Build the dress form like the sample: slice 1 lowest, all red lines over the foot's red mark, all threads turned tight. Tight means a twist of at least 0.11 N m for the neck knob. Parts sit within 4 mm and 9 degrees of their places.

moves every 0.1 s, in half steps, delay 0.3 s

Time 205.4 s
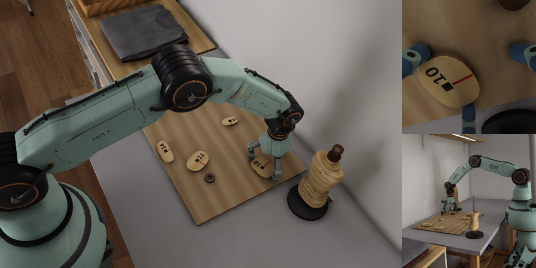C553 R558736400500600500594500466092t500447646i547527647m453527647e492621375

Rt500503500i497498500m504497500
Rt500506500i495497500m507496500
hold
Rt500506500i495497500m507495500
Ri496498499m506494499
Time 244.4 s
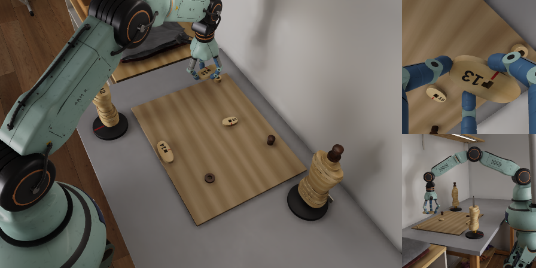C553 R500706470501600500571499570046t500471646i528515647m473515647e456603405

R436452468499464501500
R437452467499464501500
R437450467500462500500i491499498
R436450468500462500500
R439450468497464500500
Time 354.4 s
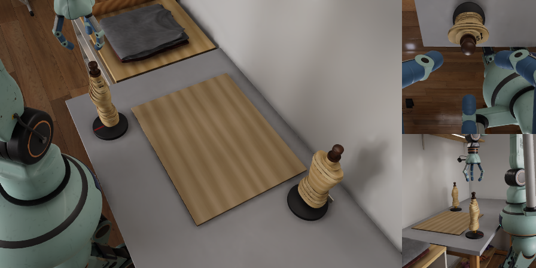C553 R426650436500600500500500400064t500460646i534520647m466520647e407557356

done
